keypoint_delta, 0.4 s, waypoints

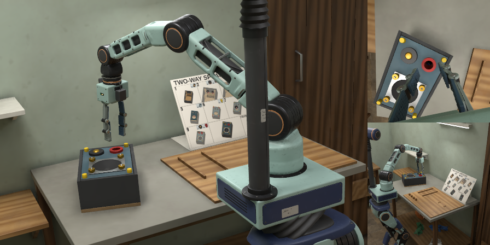R -284 614 1833, -6 100 6, 66 0 75, 54. Base. Camera 796, -2 31 95, 100 7 0

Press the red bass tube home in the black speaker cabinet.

R556437453488500488515499516 B500500500
